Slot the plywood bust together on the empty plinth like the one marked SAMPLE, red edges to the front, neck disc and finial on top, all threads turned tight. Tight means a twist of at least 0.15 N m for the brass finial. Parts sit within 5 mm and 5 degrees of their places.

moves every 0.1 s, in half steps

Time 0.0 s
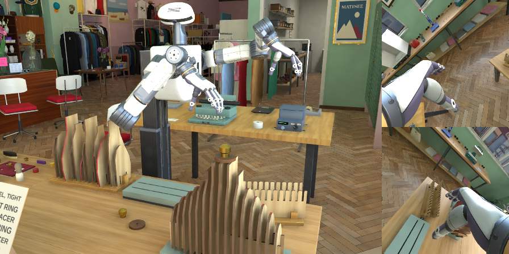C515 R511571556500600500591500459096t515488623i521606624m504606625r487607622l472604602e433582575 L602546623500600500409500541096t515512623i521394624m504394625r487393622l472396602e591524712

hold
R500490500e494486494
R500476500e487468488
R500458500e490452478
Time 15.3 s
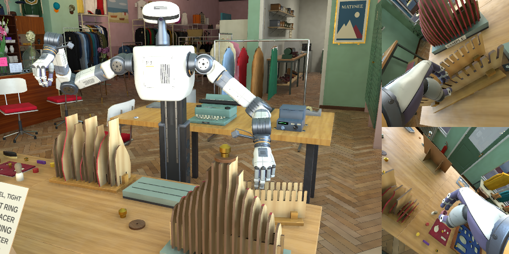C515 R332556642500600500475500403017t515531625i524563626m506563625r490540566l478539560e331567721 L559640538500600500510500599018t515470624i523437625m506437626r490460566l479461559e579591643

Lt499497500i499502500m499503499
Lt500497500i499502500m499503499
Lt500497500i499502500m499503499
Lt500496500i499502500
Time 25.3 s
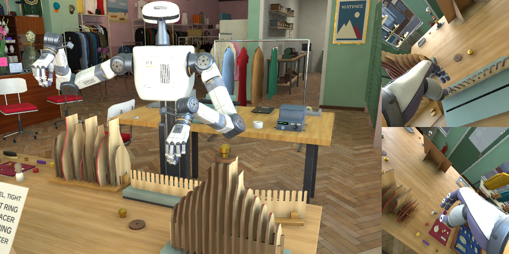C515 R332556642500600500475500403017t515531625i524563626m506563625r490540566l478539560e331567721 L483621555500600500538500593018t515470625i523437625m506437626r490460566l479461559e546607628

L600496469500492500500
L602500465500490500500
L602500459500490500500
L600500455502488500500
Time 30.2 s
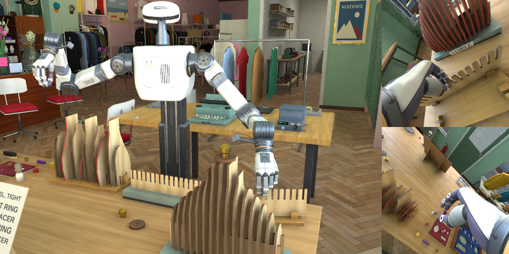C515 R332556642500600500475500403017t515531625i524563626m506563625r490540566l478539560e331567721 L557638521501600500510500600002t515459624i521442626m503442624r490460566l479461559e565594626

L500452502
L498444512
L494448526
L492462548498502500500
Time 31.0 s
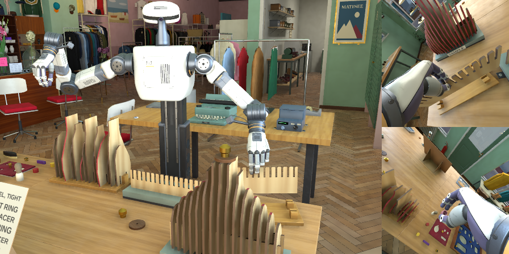C515 R332556642500600500475500403017t515531625i524563626m506563625r490540566l478539560e331567721 L553625541501600496514504599002t515459624i521442626m503442624r490460566l479461559e576594643

L465498590496506498500
L458498578496508500500
L448498566496508500500
L438498554496508500500
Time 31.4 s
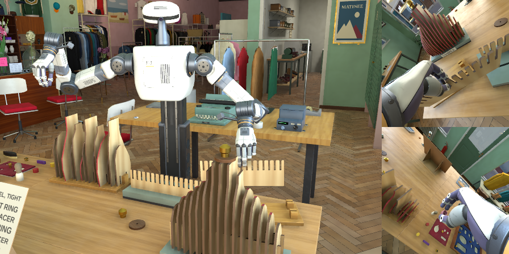C515 R332556642500600500475500403017t515531625i524563626m506563625r490540566l478539560e331567721 L544625556502600492519507598002t515459624i521442626m503442624r490460566l479461559e579596657

L428498542496508498500
L418498530494508498500
L408496517494508500500
L400496511494510500500
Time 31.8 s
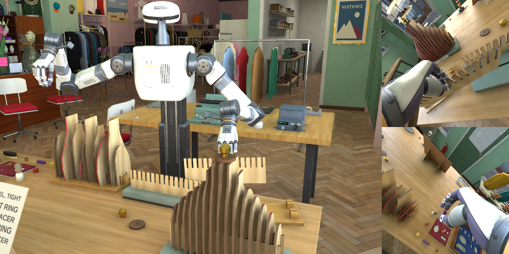C515 R332556642500600500475500403017t515531625i524563626m506563625r490540566l478539560e331567721 L527624562502599488524511596002t515459624i521442626m503442624r490460566l479461559e575601659

L394496509494510500500
L390496511492510500500
L392496515492510500500
L402496519492510500500
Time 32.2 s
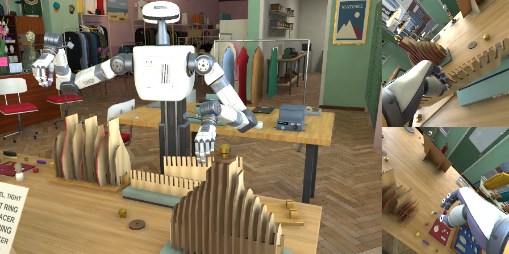C515 R332556642500600500475500403017t515531625i524563626m506563625r490540566l478539560e331567721 L505624564502598483531516594002t515459624i521442626m503442624r490460566l479461559e565608654

L410496523492510500500
L420498528494508500500
L428498530494508500500
L434498532494508502500
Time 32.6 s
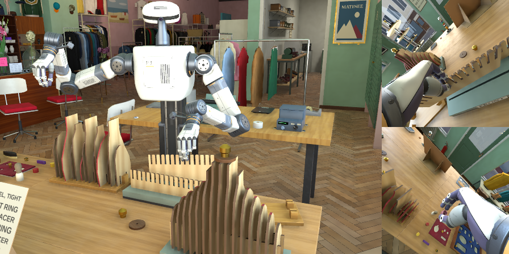C515 R332556642500600500475500403017t515531625i524563626m506563625r490540566l478539560e331567721 L489623569501598478536520591002t515459624i521442626m503442624r490460566l479461559e556613653

L438500536494506502500
L446506534496506500500
L456514530496504500500
L470518520498504500500
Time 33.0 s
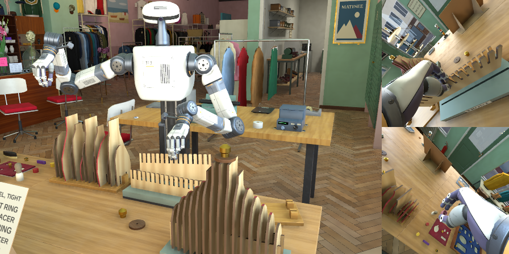C515 R332556642500600500475500403017t515531625i524563626m506563625r490540566l478539560e331567721 L479625575500597475539523589002t515459624i521442626m503442624r490460566l479461559e550617655

L484518512
L494514504
L498508502
hold
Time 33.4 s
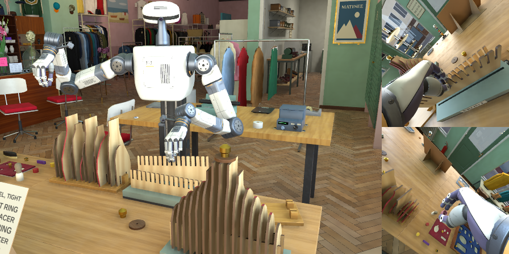C515 R332556642500600500475500403017t515531625i524563626m506563625r490540566l478539560e331567721 L478627576500597475540523589002t515459624i521442626m503442624r490460566l479461559e548617657

hold
hold
hold
L500502498
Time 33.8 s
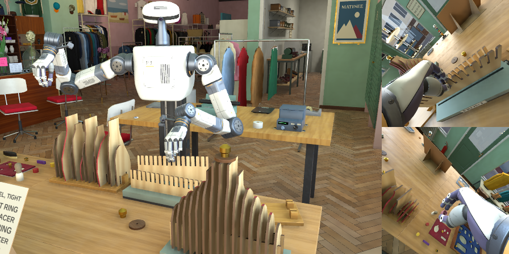C515 R332556642500600500475500403017t515531625i524563626m506563625r490540566l478539560e331567721 L478627576499597475540523589002t515459624i521442626m503442624r490460566l479461559e548617657

L500506496500502500500
L500508496500504500500
L500510494
L500510496500504502500
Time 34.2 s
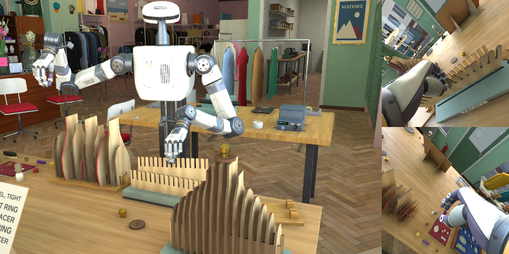C515 R332556642500600500475500403017t515531625i524563626m506563625r490540566l478539560e331567721 L478629575499597475542523588002t515459624i521442626m503442624r490460566l479461559e549617657

L498512498
L500510500
L500508502
L502506504
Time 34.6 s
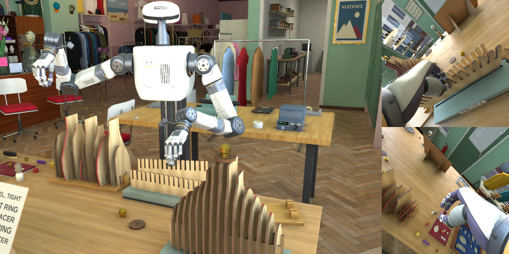C515 R332556642500600500475500403017t515531625i524563626m506563625r490540566l478539560e331567721 L478631575498597475543523587002t515459624i521442626m503442624r490460566l479461559e550617658

L502506506
L504504506
L502502504500500498500
L500502502502500498500
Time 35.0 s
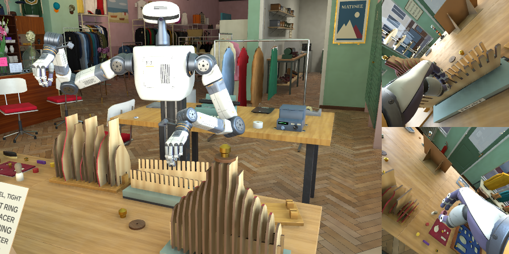C515 R332556642500600500475500403017t515531625i524563626m506563625r490540566l478539560e331567721 L478632576499597475543523587002t515459624i521442626m503442624r490460566l479461559e551617659

L496502496506500496500
L494502490510500494500
L494502486514500494500
L494502488514500494500
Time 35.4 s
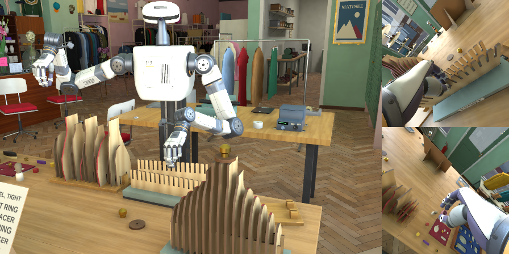C515 R332556642500600500475500403017t515531625i524563626m506563625r490540566l478539560e331567721 L477633575502598482543515589002t515459624i521442626m503442624r490460566l479461559e548617655

L494500488512500494500
L492502488512500494500
L494502486512500494500
L494502488514500494500
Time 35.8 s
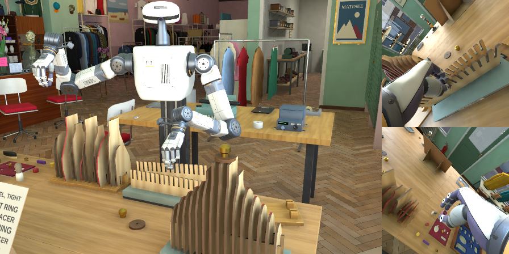C515 R332556642500600500475500403017t515531625i524563626m506563625r490540566l478539560e331567721 L476633572506599491544506590002t515459624i521442626m503442624r490460566l479461559e544617648

L494502490512500496500
L492504494508500498500
L494506498504500500500
L496508500504500504500
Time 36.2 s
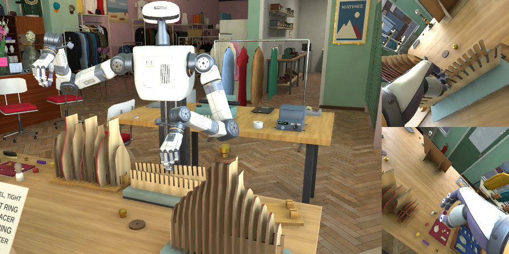C515 R332556642500600500475500403017t515531625i524563626m506563625r490540566l478539560e331567721 L475635572507600496544500590002t515459625i521442626m503442624r490460566l479461559e541617644

L500510500504500506500
L504510498502500508500
L506510498502500506500
L506510498502500506500
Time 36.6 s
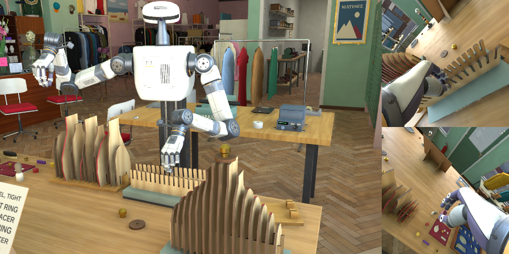C515 R332556642500600500475500403017t515531625i524563626m506563625r490540566l478539560e331567721 L475637571503600498544500590002t515459625i521442626m503443624r490460566l479461559e542617646

L506510498504500506500
L506512498
L504512496502498504500
L504512498
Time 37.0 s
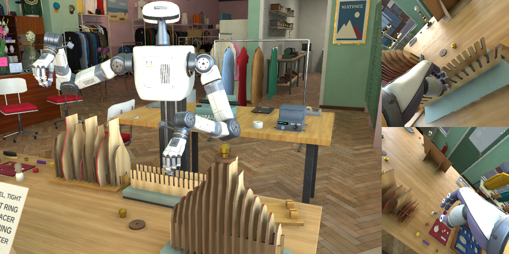C515 R332556642500600500475500403017t515531625i524563626m506563625r490540566l478539560e331567721 L476639571499600500543500590002t515459625i521442626m503442624r490460566l479461559e544617647

L502510500500500502500
L502508500
L500506500
L500502500
hold
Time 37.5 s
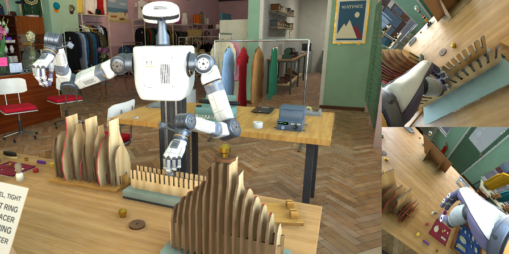C515 R332556642500600500475500403017t515531625i524563626m506563625r490540566l478539560e331567721 L476641571499600500543500590002t515459624i521442626m504443624r490460566l479461559e544617648

hold
L500494500t499499499i500503499m500503499
L500486500i500501500m500501500
L500470500t500501500i500499500m500499500
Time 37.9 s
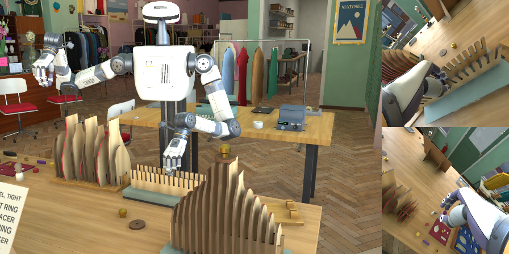C515 R332556642500600500475500403017t515531625i524563626m506563625r490540566l478539560e331567721 L476639571499600500543500590003t515461624i521442626m503443624r490460566l479461559e544617648

L500458500t500502500i500496500m500496500
L502442498t500504500i499495500m499495500
L506436498t500512500i501492500m501491501
L516430494500498500500t500510500i502495500m502495501
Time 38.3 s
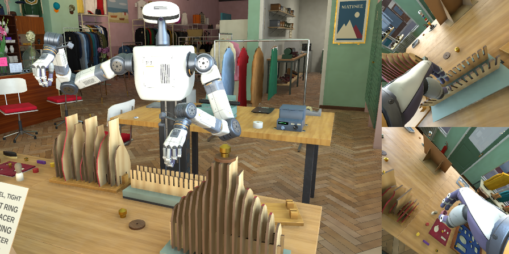C515 R332556642500600500475500403017t515531625i524563626m506563625r490540566l478539560e331567721 L477627571499600500543501590017t515468625i521436626m504435625r490460566l479461559e544616643

L532428490500496500500
L554434484502494500500m502500500
L572442478502492500500i501500500
L586448473500488500500
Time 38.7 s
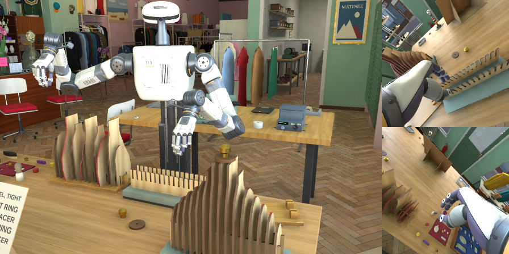C515 R332556642500600500475500403017t515531625i524563626m506563625r490540566l478539560e331567721 L489615567499600500539500592023t515472624i523434626m506434625r490460566l479461559e548612638

L590452471500486500500
L592456469500482498500
L590460467500480498500
L586464473500480498500
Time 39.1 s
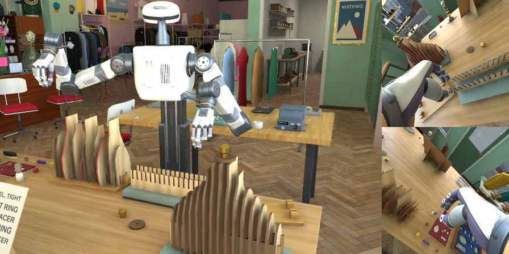C515 R332556642500600500475500403017t515531625i524563626m506563625r490540566l478539560e331567721 L507606561499600500527500596023t515472624i523434626m506434625r490460566l479461559e556607636

L586466483500480500500
L592466497500480500500
L596468511500484498500
L598470523500486498500
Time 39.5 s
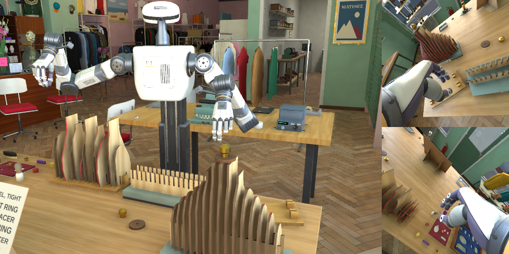C515 R332556642500600500475500403017t515531625i524563626m506563625r490540566l478539560e331567721 L526599561499600500515500599023t515472624i523434626m506434625r490460566l479461559e563603638

L598470529500490498500
L590472531502492500500
L574476528502494500500
L552484520500494498500
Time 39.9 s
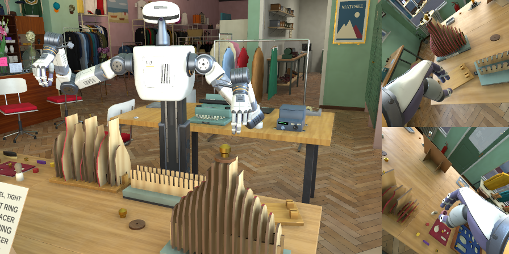C515 R332556642500600500475500403017t515531625i524563626m506563625r490540566l478539560e331568721 L543594567499600500509500600023t515472624i523434626m506434625r490460566l479461559e571600645

L534490512500496498500
L516494504
L506498502
hold
hold
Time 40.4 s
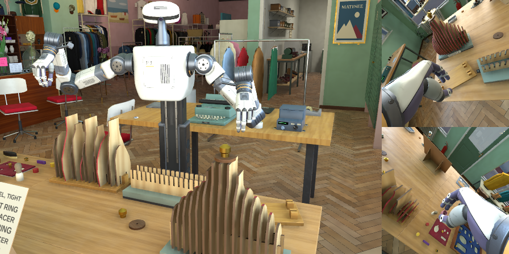C515 R332556642500600500475500403017t515531625i524563626m506563625r490540566l478539560e331567721 L546593568500600500508500600023t515472624i523434626m506434625r490460566l479461559e573600647

hold
B500504498
B502512491
B504519485
B503518485
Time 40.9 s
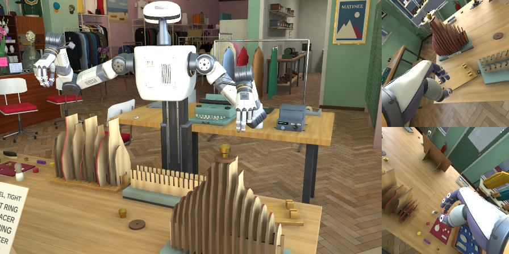C515 R334557643500600500473500404017t515531625i524563626m506563625r490540566l478539560e335567722 L546592565500600500510500599023t515472624i523434626m506434625r490460566l479461559e575600643

hold
hold
hold
hold
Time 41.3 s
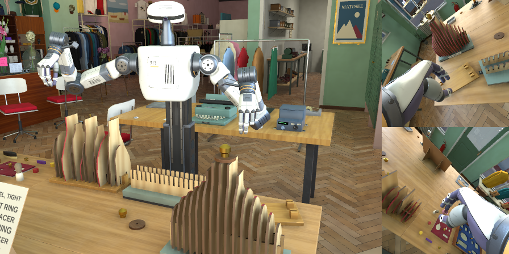C515 R336556644500600500471500404017t515531625i524563626m506563625r490540566l478539560e338567723 L547593563500600500512500599023t515472624i523434626m506434625r490460566l479461559e577600641

L500502498
hold
hold
hold
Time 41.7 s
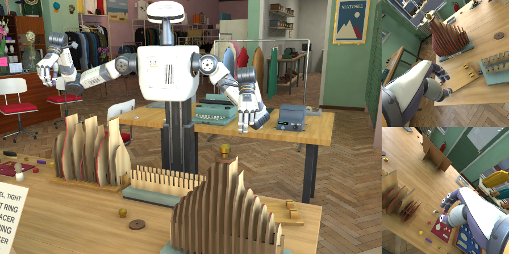C515 R337556644500600500471500404017t515531625i524563626m506563625r490540566l478539560e338567723 L547593562500600500512500599023t515472624i523434626m506434625r490460566l479461559e576600641

hold
hold
hold
R504500498
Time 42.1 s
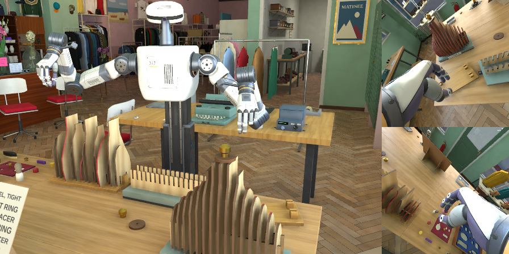C515 R336556644500600500471500404017t515531625i524563626m506563625r490540566l478539560e338567723 L547593562500600500512500599023t515472624i523434626m506434625r490460566l479461559e576600641

R504502496500496500500
R508504492500492498500e498502492
R512508486502486498500e498506486
R519510479502482498500e497508482
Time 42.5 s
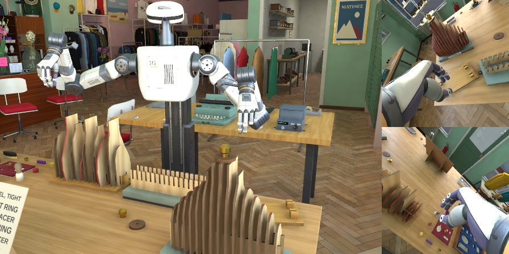C515 R338557642501600500476501403017t515531625i524563626m506563625r490540566l478539560e337568722 L547593563500600500512500599023t515472624i523434626m506434625r490460566l479461559e576600641

R525510475500476496500e497506478
R533512471500472496500e495508474
R537512467500466496500e495508468
R543512463500462496500e495506462
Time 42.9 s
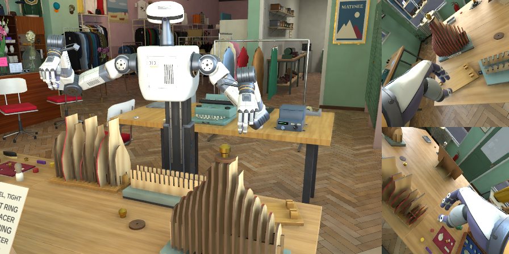C515 R344559637503600501495502400017t515531625i524563626m506563625r490540566l478539560e336569717 L547593562500600500512500599023t515472624i523434626m506434625r490460566l479461559e577600641

R547512461500458496500e495506458
R553510460500456496500e493502456
R557508458498454496500e493500454
R559504460498452496500e493496452
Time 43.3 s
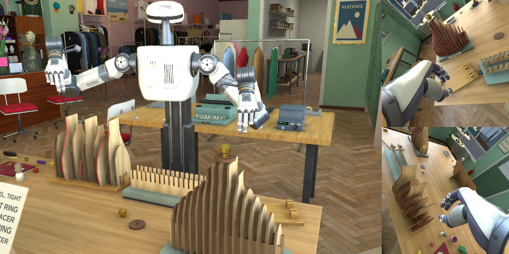C515 R354561629505600503526501403017t515531625i524563626m506563625r490540566l478539560e335569708 L547593562500600500512500599023t515472624i523434626m506434625r490460566l479461559e576600641

R563502460496450498500e494496446
R563500464496452498500e494490448
R563500466496452500500e495488450
R561498470496454500500e495480452
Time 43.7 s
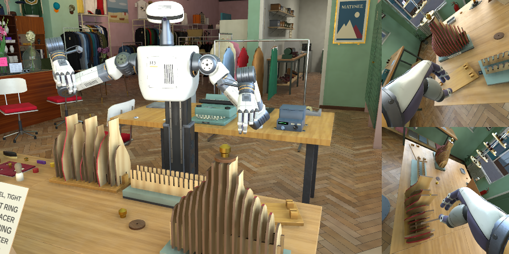C515 R367562621504600502557500418017t515531625i524563626m506563625r490540567l478539560e334567698 L547593562500600500512500599023t515472624i523434626m506434625r490460566l479461559e576600641

R557496472496454500500e495478454
R553496476496458500500e495472460
R549496481496460500500e495470464
R546496485498464500500e495468468
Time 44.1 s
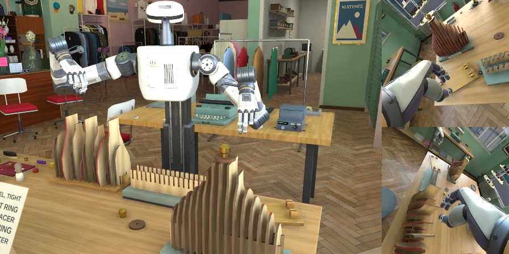C515 R378561616503600501579499439017t515531625i524563626m506563625r490540567l478539560e333562689 L547593562500600500512500599023t515472624i523434626m506434625r490460566l479461559e576600641

R542496487498466502500e497470466
R536496489498470502500e497472474
R530498491498474502500e497474480
R524498493498478500500e498476486
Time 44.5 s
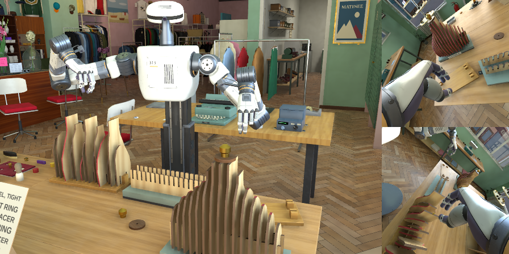C515 R386560614501600500591499457017t515531625i524563626m506563625r490540567l478539560e332555683 L547593562500600500512500599023t515472624i523434626m506434625r490460566l479461559e576600641

R518498495500482500500e500478484
R514498498500488502500e500482488
R510500498500492502500e500486492
R506500498500494500500e500494494
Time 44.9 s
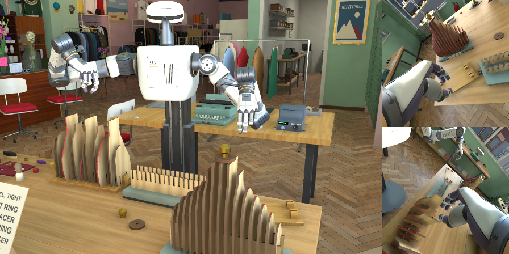C515 R389560613500600500594500467017t515531625i524563626m506563625r490540567l478539560e332552680 L547593562500600500512500599023t515472624i523434626m506434625r490460566l479461559e576600641

Re500496498
R500500500
hold
hold
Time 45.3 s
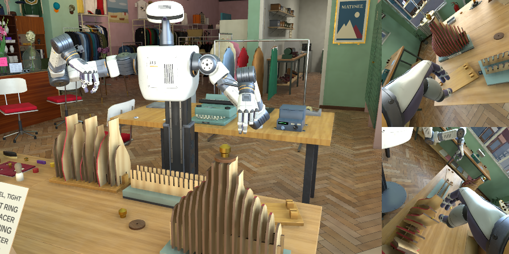C515 R389560613500600500595500468017t515531625i524563626m506563625r490540567l478539560e332551680 L547593562500600500512500599023t515472624i523434626m506434625r490460566l479461559e576600641

hold
R500516500
R500536500
R500556500
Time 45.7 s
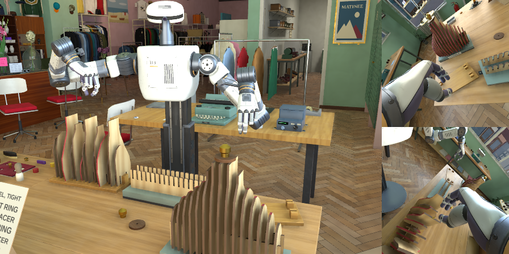C515 R389565613500600500595500468017t515531625i524563626m506563625r490540567l478539560e332552681 L547593562500600500512500599023t515472624i523434626m506434625r490460566l479461559e576600641

R498568500
R500574500498500500500
R498574500
R500568500
